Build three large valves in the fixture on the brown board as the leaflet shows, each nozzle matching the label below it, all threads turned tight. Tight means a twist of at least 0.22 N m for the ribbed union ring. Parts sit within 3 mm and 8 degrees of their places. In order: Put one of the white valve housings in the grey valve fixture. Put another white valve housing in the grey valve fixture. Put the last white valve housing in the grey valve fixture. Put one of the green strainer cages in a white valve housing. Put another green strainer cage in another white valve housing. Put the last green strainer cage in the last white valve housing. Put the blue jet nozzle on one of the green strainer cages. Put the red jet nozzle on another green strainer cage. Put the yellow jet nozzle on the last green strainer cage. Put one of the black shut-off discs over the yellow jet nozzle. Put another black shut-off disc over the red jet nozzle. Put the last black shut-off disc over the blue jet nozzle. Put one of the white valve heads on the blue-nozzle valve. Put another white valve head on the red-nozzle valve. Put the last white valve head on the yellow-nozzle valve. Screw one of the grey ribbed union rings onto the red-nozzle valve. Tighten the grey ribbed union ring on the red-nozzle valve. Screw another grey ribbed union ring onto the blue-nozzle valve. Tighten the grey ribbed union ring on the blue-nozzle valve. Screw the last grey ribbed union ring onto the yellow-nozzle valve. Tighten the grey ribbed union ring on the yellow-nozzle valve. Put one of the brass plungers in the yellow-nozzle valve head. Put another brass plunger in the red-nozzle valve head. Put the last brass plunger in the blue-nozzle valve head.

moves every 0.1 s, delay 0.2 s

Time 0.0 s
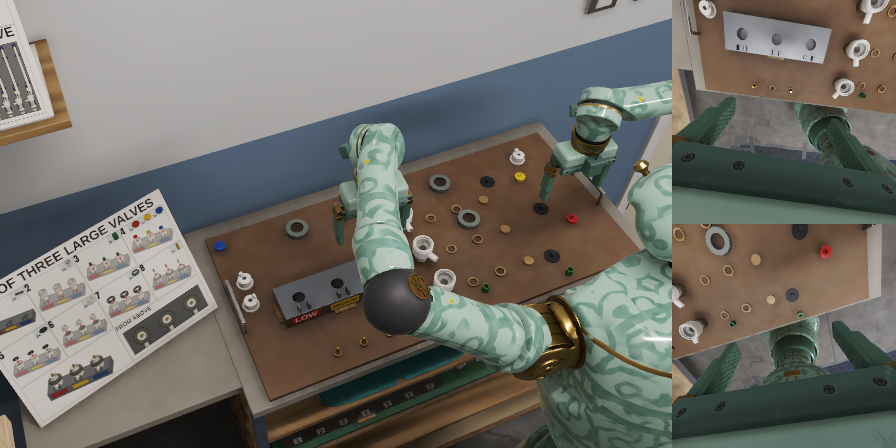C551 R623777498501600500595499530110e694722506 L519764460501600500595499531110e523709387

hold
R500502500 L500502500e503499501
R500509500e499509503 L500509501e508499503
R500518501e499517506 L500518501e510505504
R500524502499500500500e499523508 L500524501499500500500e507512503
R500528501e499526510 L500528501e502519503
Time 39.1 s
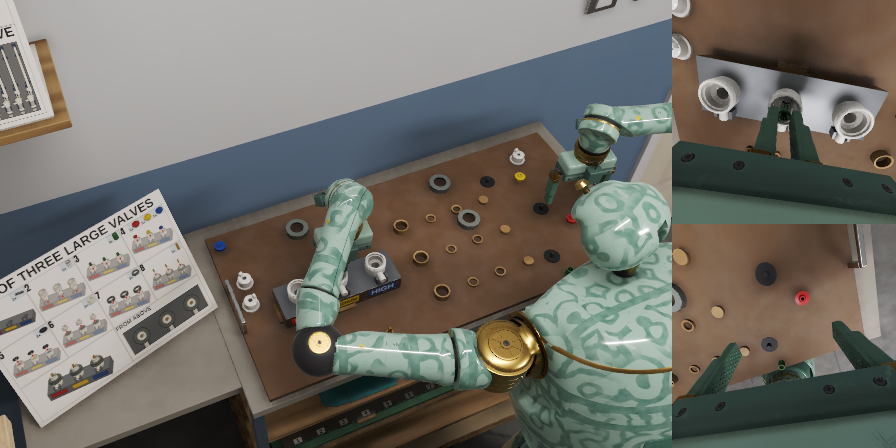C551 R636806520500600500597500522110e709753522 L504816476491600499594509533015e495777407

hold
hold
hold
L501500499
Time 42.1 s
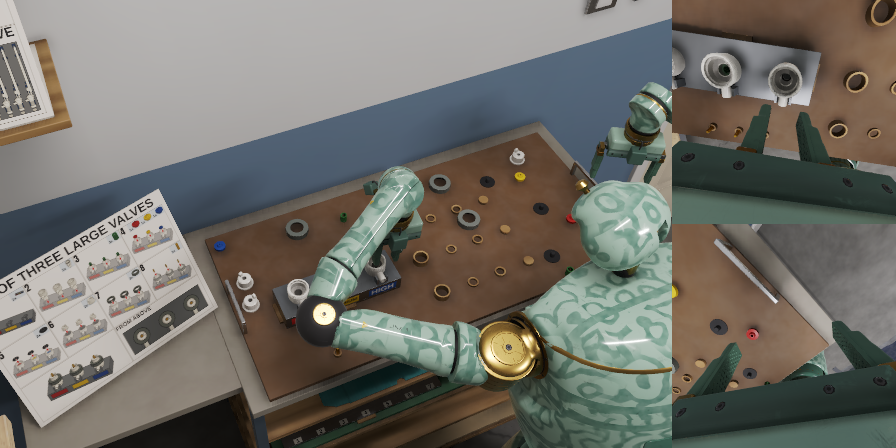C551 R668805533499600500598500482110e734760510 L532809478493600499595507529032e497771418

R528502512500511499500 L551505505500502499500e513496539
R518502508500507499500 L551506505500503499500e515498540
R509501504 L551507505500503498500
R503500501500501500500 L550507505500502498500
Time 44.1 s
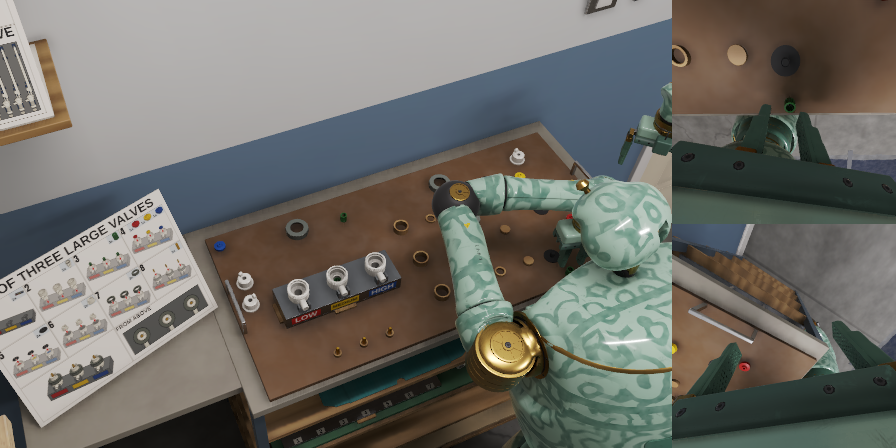C551 R684806540500600500592500462110e743766502 L634825487499600500599501515032e561769482

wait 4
R500499499
hold
hold
hold
L499505499
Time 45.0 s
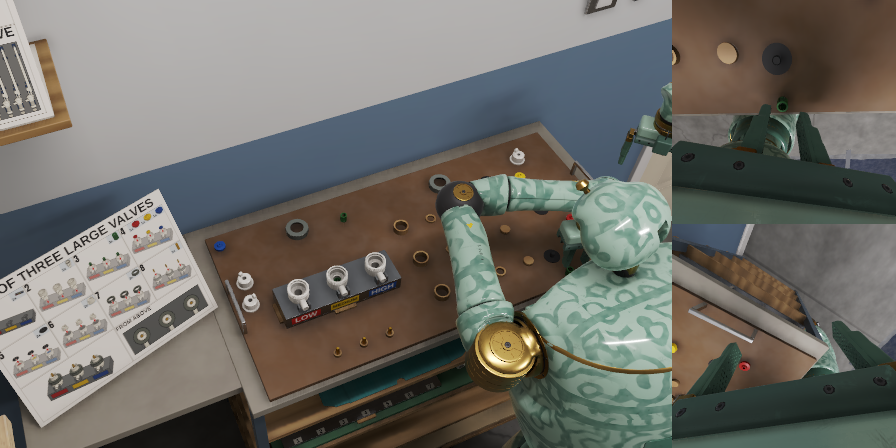C551 R684806540500600500592500462110e744766502 L636826487500600500599500514032e563769482

L498510499
L498512499e496513501
L499512499
L500509500
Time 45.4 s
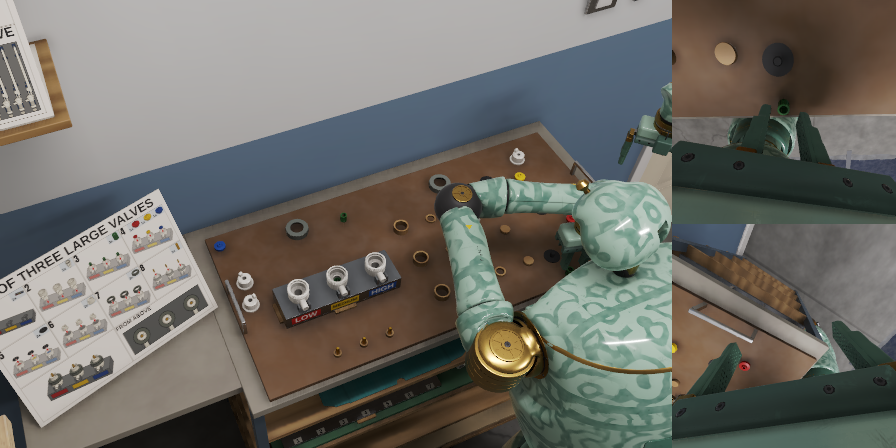C551 R684806540500600500592500462110e744766502 L635829487500600500599500514032e563771482

L501505500
L500502500
hold
L500500499
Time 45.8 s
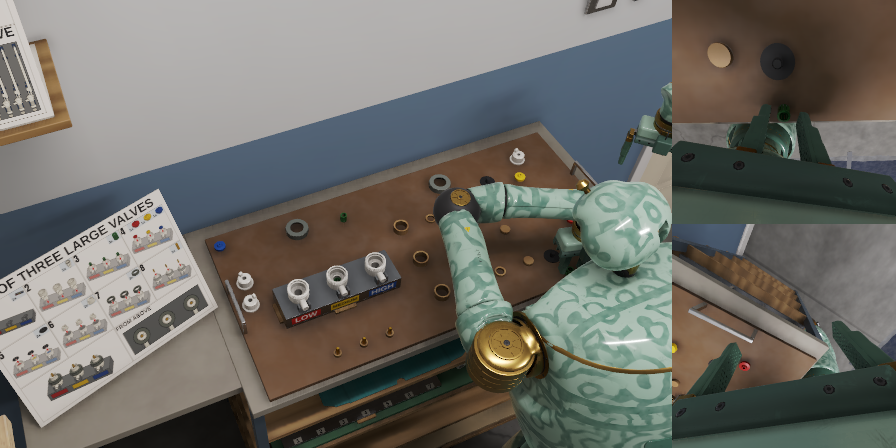C551 R684806540500600499592500462110e744766502 L635832487500600500599500514032e563775483

hold
L500500499500500500497
L500499500500500500496
hold
L500499500500500500497
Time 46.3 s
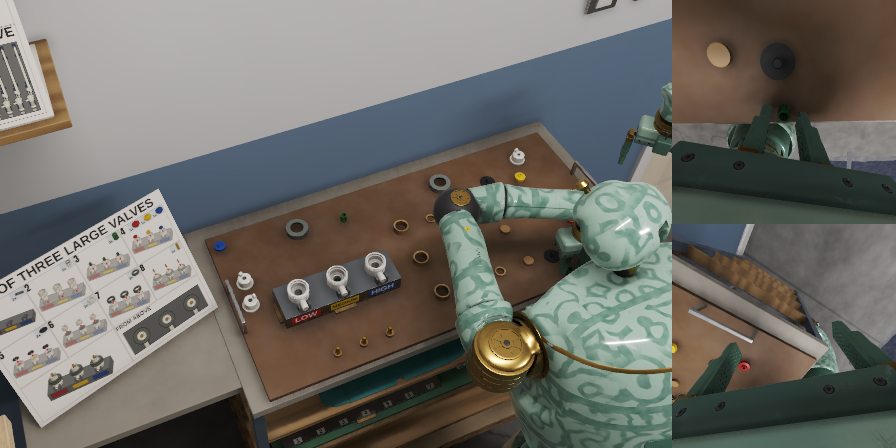C551 R684806540500600500592500462110e744766502 L635833487500600500599500514030e563775483

L500500499
L500500499500500500497
hold
L500499500500500500497
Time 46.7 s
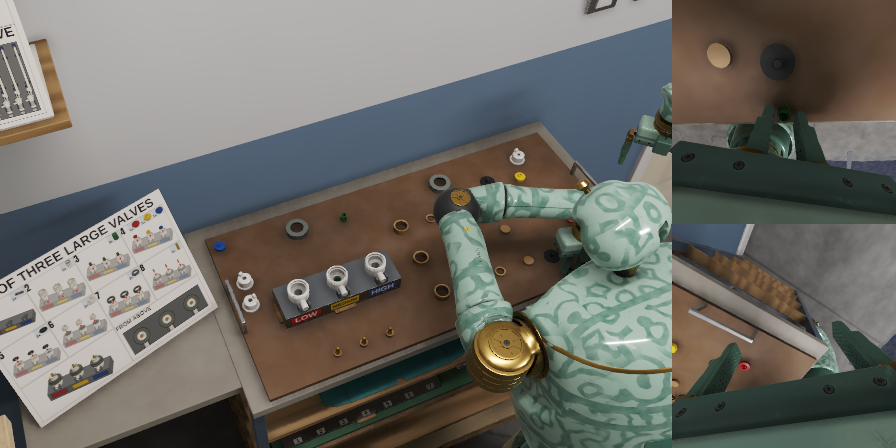C551 R684806540500600500592500462110e744766502 L635832487500600500599500514025e563775483

hold
L500500499500500500497
L500500499
L500500499500500500497
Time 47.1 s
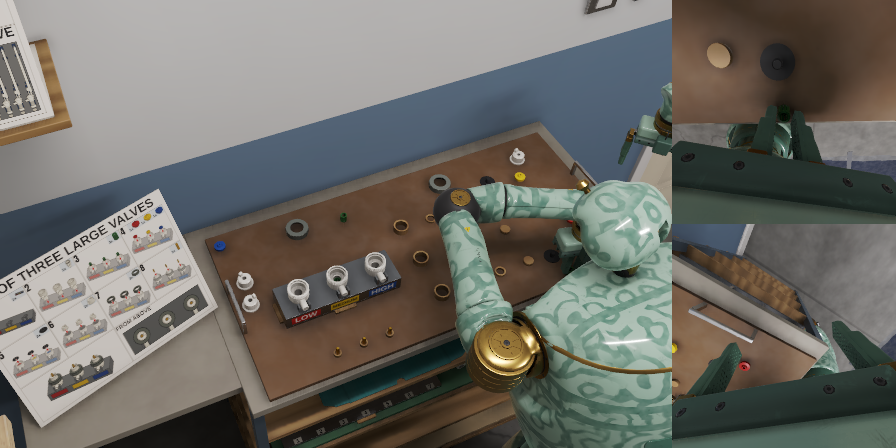C551 R684806540500600500592500462110e744766502 L635832487500600500599500514019e563775483

hold
hold
hold
L500499500
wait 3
L499490499
L496482499
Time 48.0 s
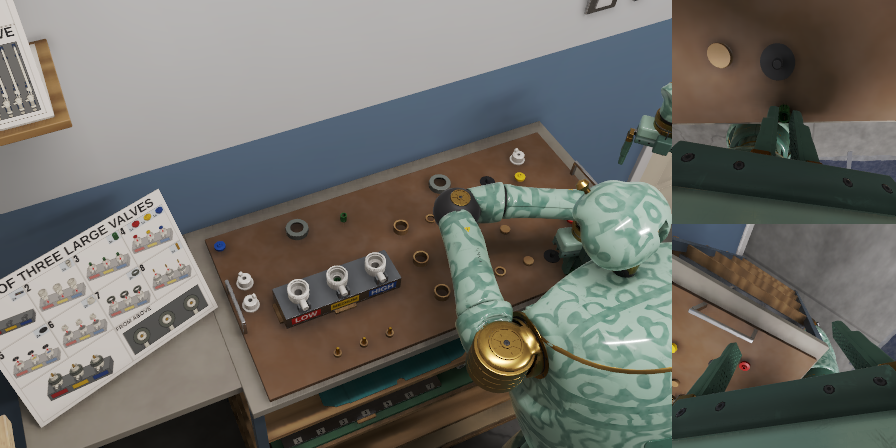C551 R684806540500600500592500462110e744766502 L635832487500600500599500514014e563775483

L480484499
L463489498e464497492
L453492498
L451492498500500500500
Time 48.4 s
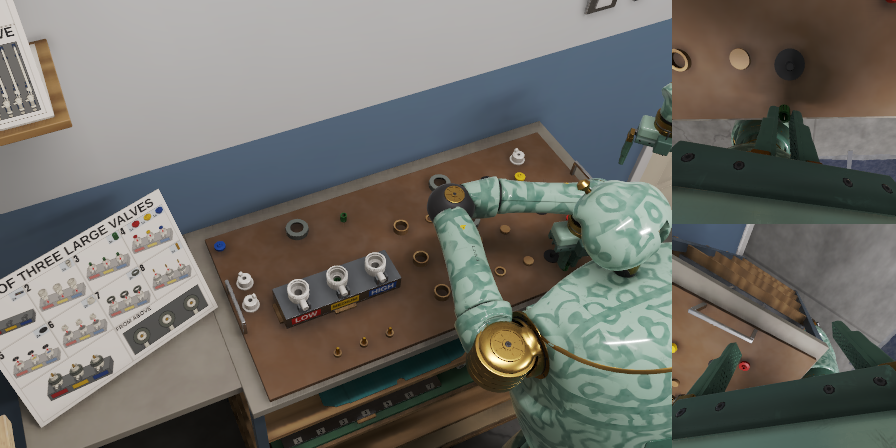C551 R684806540500600500592500462110e744766502 L629827487500600500599500514014e559770482

L450491497
L449492497e455500476
L449493498e456503473
L449492498e459502470
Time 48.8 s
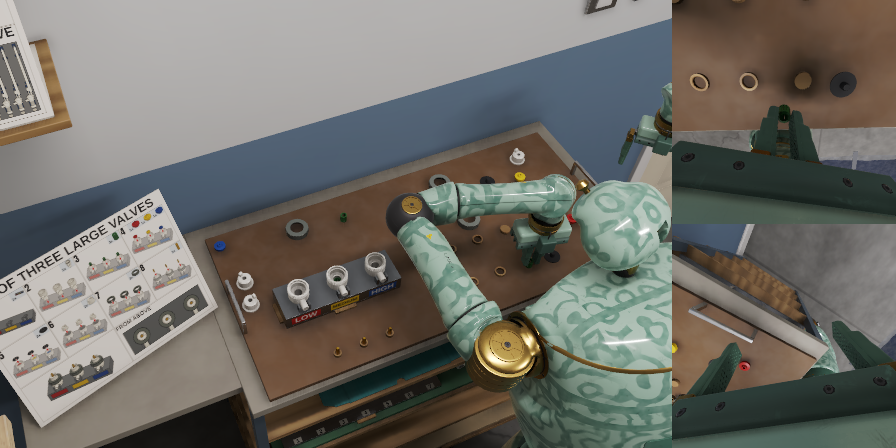C551 R684806540500600500592500462110e744766502 L608823487501600501599499514014e538770475

L450492497
L450493497
L449493498
L449492498
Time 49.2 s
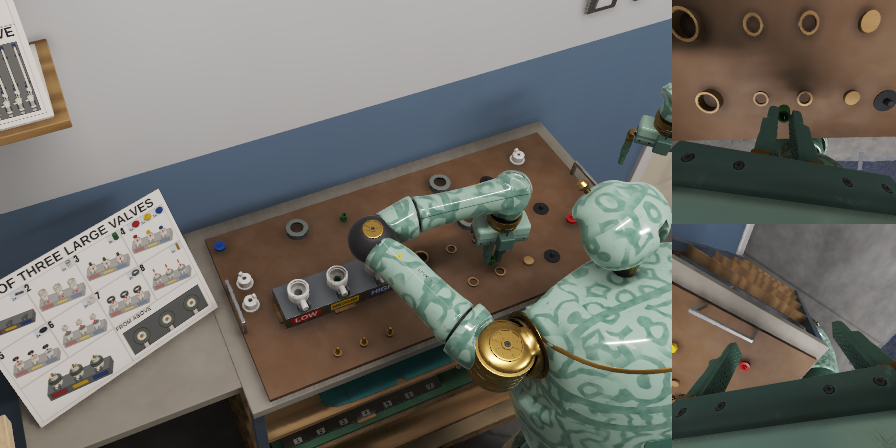C551 R684806540500600499592500462110e744766502 L586820486501600500599499514014e520771462

L448492498e473507462
L449493497
L449494497
L449493498
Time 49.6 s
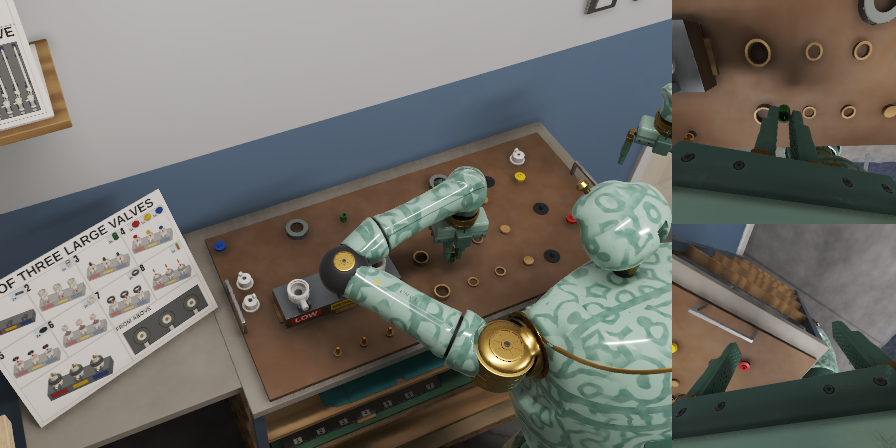C551 R684806540500600499592500462110e744766502 L564817486501600500599499514014e506772445

L449493498
L450494498
L454496498
L460497498
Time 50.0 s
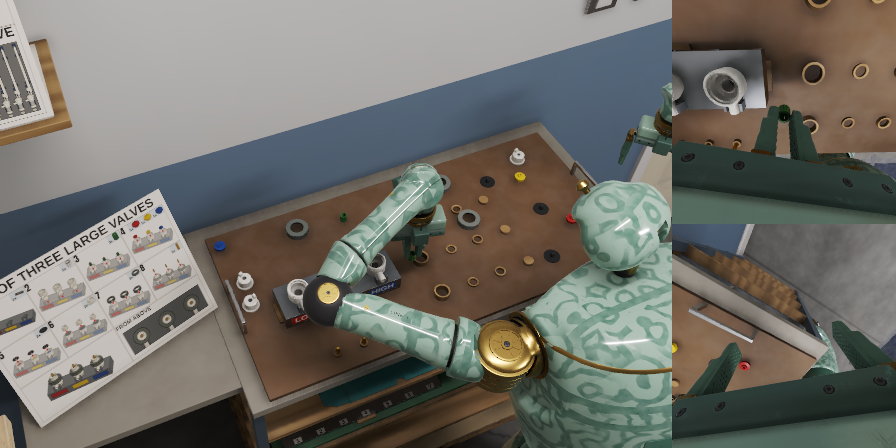C551 R684806540500600500592500462110e744766502 L542814485501600500599499514014e499774430

L471499498
L481500499
L491500500
L497500500500500500500
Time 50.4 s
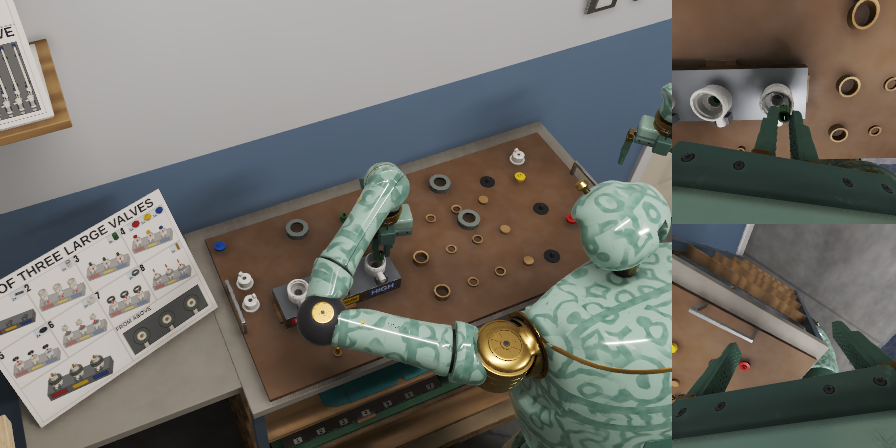C551 R684806540500600500592500462110e744766502 L528813485501600500599499514014e497775421

hold
hold
L501504499500500501500
L501508498
